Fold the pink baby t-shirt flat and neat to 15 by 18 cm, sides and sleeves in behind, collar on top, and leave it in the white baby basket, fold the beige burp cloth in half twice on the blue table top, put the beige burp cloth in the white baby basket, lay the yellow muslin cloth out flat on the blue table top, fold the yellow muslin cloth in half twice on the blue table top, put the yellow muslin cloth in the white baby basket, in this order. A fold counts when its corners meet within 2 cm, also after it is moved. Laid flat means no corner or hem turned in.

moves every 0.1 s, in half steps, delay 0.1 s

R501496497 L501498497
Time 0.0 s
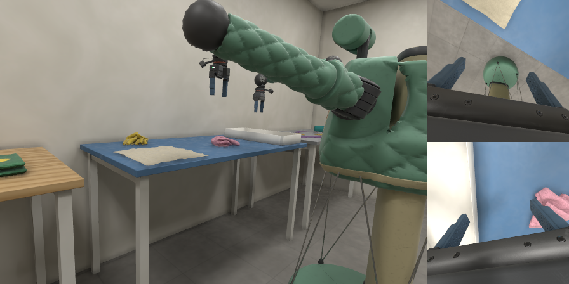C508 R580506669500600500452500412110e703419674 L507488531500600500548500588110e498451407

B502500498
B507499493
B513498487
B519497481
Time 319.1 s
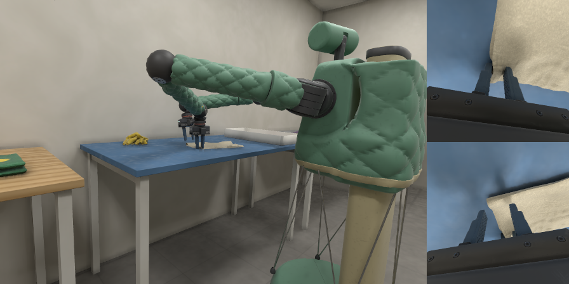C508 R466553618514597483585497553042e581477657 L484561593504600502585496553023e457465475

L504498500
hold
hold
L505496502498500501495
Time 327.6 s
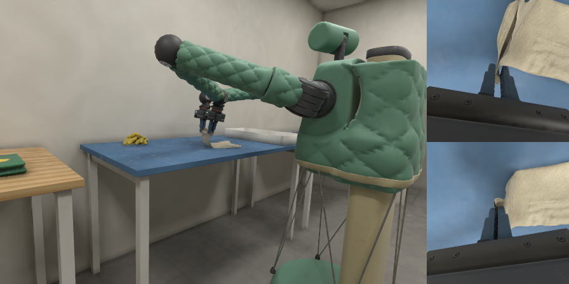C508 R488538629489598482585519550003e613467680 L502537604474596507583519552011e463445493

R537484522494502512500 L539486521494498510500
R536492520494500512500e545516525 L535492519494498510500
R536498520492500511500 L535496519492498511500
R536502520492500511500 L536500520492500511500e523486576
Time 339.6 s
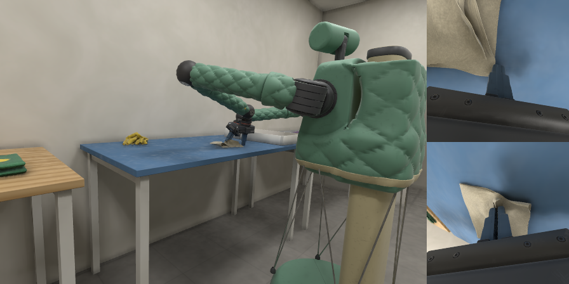C508 R526558653453578460569561538003e675496699 L552559633495599513594500534000e473461541

L512474497504496500500
L511470495504494500500e505486502
L509472496503496501500
L505482497501498502500
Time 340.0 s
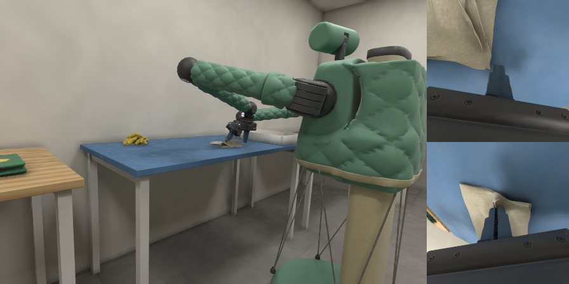C508 R526558653453578460569561538003e675496699 L555553632494599516593500537000e474456540

hold
hold
hold
L501492497
L503488496502498499500
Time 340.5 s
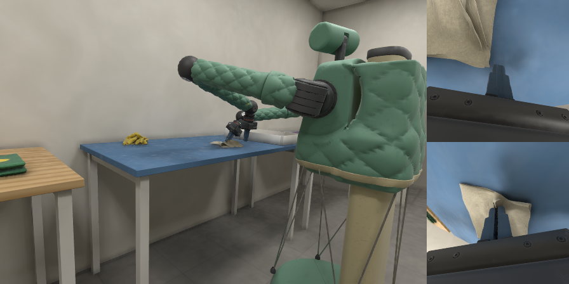C508 R526558653453578460569561538003e675496699 L555553632493599516593500537000e474456541

L503490496
hold
hold
L499498498
L499498498500500500510
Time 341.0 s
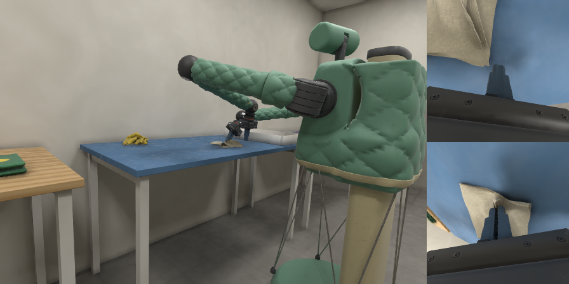C508 R526558653453578460569561538003e675496699 L555551632493598516592500538000e474455540

L496498500500494500507
L489496501497488499511
L482496504497480499500
L477496507499474498509
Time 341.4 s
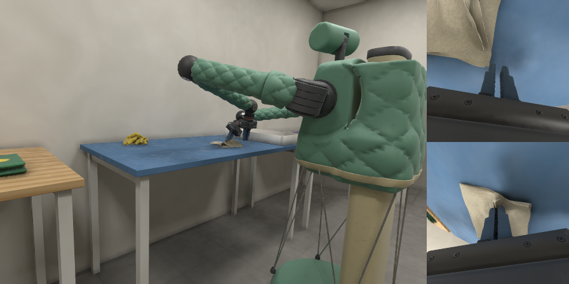C508 R526558653453578460569561538003e675496699 L553551633492599514589500546011e474455540

L475496508499470498500
L472496507497472499503
L475496508497478499500
L478496506500484500500
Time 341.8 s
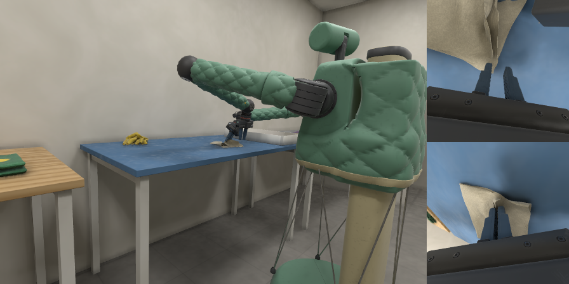C508 R526558653453578460569561538003e675496699 L548551635491599511579500562022e473456539

L485500505500492500500
L488506503
L492514502
L494520501e500518509
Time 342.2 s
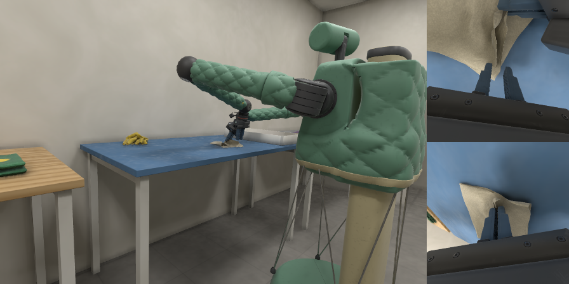C508 R526558653453578460569561538003e675496699 L544552637491599510575500566022e473457539

L496520500e500518509
L496516500e500520509
L497512499e499518507
L499510498e502512510
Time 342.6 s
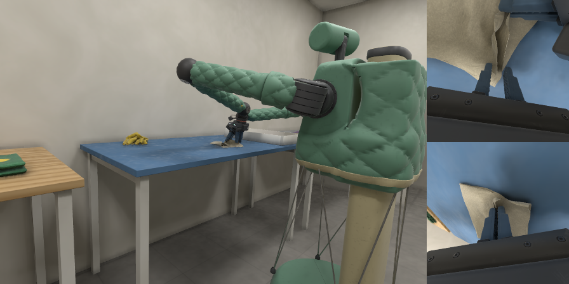C508 R526558653453578460569561538003e675496699 L543557637491599510575500566022e473459540

L501506497e502514510
L501502497500500500493
L501500497500502500500
L499498498500504500490
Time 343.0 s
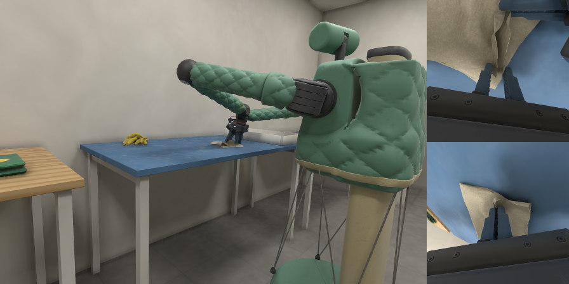C508 R526558653453578460569561538003e675496699 L543559637491599510575500566015e473460540

L501498497500504500500
L501498497500504500495
L501498497501504502500
L499496498501504502500
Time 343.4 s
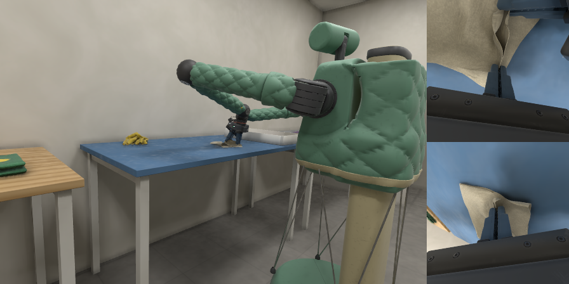C508 R526558653453578460569561538003e675496699 L543559637491599510577501563003e473460541

L499496498500504500500
L499496498500504500500
L501498497
hold
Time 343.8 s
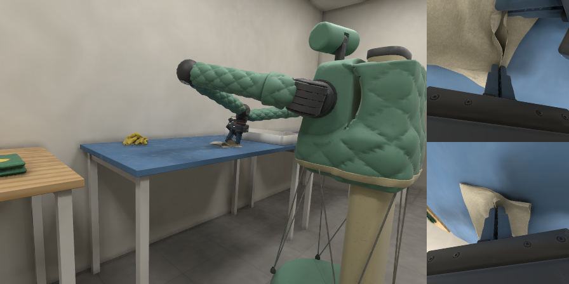C508 R526558653453578460569561538003e675496699 L543559637491599511579501561003e473460540

hold
hold
L501494497
L503490496
L505488496
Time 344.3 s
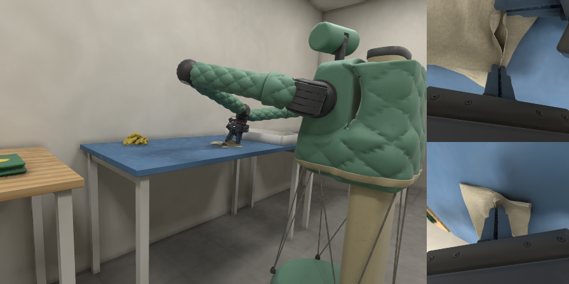C508 R526558653453578460569561538003e675496699 L544558637491599511579501561003e473459540

L504488494
hold
L503496496
hold
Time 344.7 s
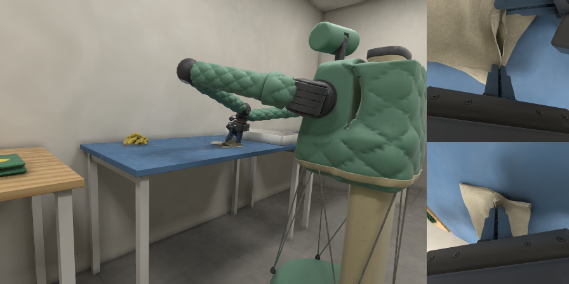C508 R526558653453578460569561538003e675496699 L544557637491599511579501561003e473459540

hold
L500500500500502500507
L502500504500502500514
L506498504
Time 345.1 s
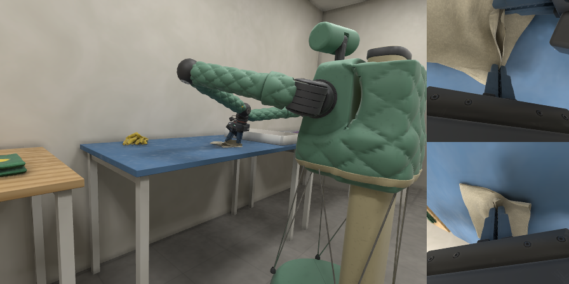C508 R526558653453578460569561538003e675496699 L544557637491599511580501561004e473459541

L506498504
hold
L501498497
L501498497
hold
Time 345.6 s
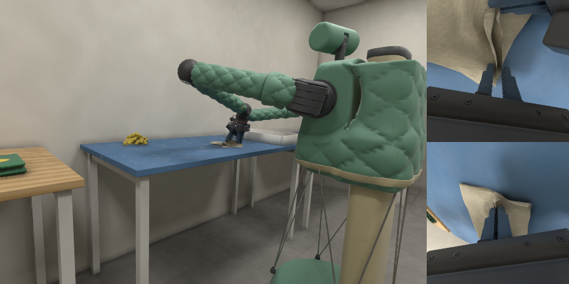C508 R526558653453578460569561538003e675496699 L545558638491599511580501561017e474459542

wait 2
L501492497
L501488497
L499488498
L498490496500500500493
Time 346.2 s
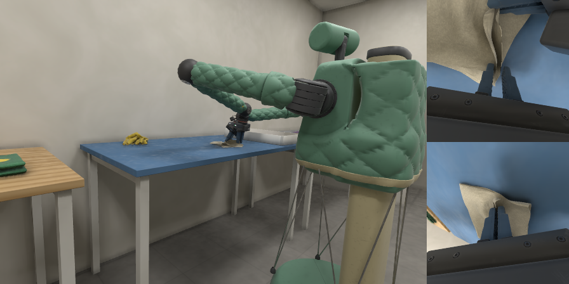C508 R526558653453578460569561538003e675496699 L545556638491599511580501561017e474459542

L497494495
L497496493
L497498495
L498500496
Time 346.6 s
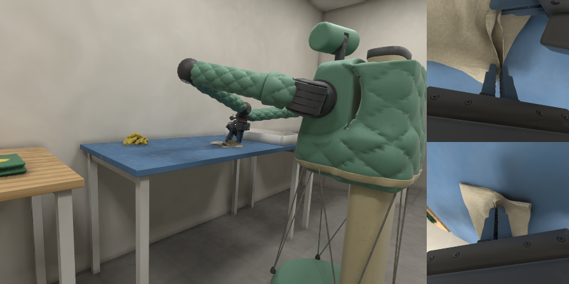C508 R526558653453578460569561538003e675496699 L545556638491599510580501561009e473458541

L499504498
L499506498
L501506497
L501506497500498500495
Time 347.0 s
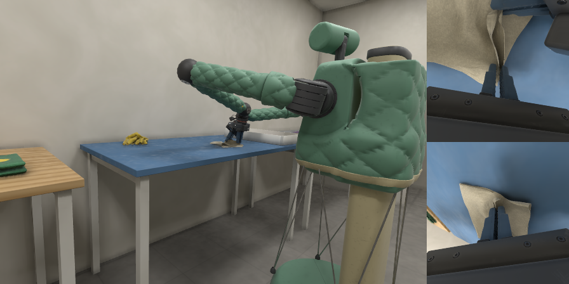C508 R526558653453578460569561538003e675496699 L544557638491599510580501561009e473460541

hold
L498500496
L498498496500504500500
L500496496500506500500
